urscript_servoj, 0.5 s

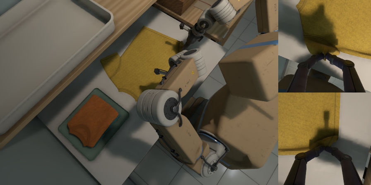R joints 146 26 -116 124 -62 20 -90, 391 -187 37, 24 3 -97, 12 -99 0, 0, tips 0 -9 144, 0 7 144. L joints 146 4 -101 111 -67 39 -44, 314 73 66, 6 4 -100, 44 -90 -1, 0, tips 0 9 143, 0 -7 144. Torso joints 277. Base. Camera 194 380 826, 27 -24 -93, -78 -63 -6
servoj([2.5457, 0.4452, -2.0292, 2.1609, -1.0892, 0.3457, -1.5762]) # right
rq_move(255) # right
set_thumb([0.000, -0.009, 0.144]) # right
set_index([0.000, 0.007, 0.144]) # right
servoj([2.5413, 0.0673, -1.7570, 1.9398, -1.1765, 0.6863, -0.7653]) # left
rq_move(255) # left
set_thumb([0.000, 0.009, 0.143]) # left
set_index([0.000, -0.007, 0.144]) # left
set_torso([0.277])
set_base([0.000, 0.000, 0.0000])

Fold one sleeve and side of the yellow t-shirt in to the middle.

servoj([2.5533, 0.4209, -2.0364, 2.0619, -1.1082, 0.4025, -1.6509]) # right
rq_move(254) # right
set_thumb([0.000, 0.003, 0.138]) # right
set_index([0.000, -0.011, 0.135]) # right
servoj([2.6206, 0.0291, -1.8475, 1.7885, -1.2063, 0.7449, -1.0819]) # left
set_thumb([0.000, -0.019, 0.125]) # left
set_index([0.000, 0.032, 0.114]) # left
set_base([0.000, 0.000, 0.0001])
